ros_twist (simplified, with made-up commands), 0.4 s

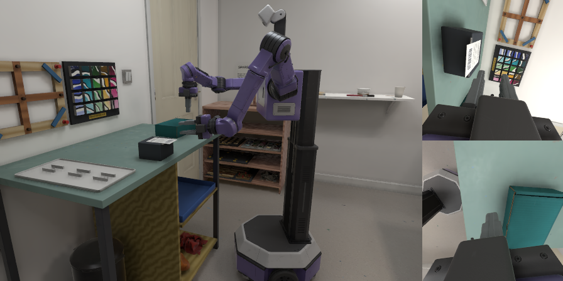R 532 19 161, 3 -1 -100, 99 -16 3, 0. L 524 381 139, 95 -29 -11, 10 -3 99, 30. Base. Camera 396 1517 383, 1 -97 -26, -100 -1 0

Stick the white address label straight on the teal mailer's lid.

right_twist: {linear: {x: 0.000, y: 0.000, z: 0.000}, angular: {x: 0.00, y: 0.00, z: 0.00}}
right_gripper: {position: 0.000}
left_twist: {linear: {x: 0.011, y: 0.003, z: -0.087}, angular: {x: 0.00, y: 0.00, z: -0.05}}
left_gripper: {position: 0.030}
cmd_vel: {linear: {x: 0.000, y: 0.000}, angular: {z: 0.000}}
